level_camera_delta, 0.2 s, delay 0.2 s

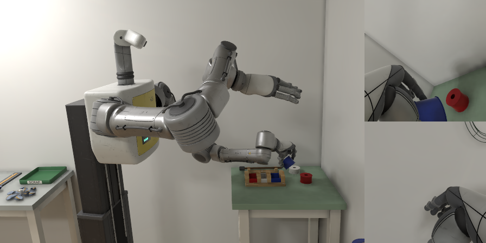R 310 188 1062, 65 47 60, 69 -1 -73, 104, tips 9 -10 133, 25 112 135, 7 113 135, -11 113 131. L 468 600 1468, 19 91 38, -82 36 -44, 35, tips 12 -13 134, 16 -81 135, 7 -48 68, -11 -46 60. Base. Camera 732, -2 24 97, 100 8 0

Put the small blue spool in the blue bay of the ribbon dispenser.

R500500500500500500500 L488494517477478485485t501477497i503521496m500500500r500500500 B500500500
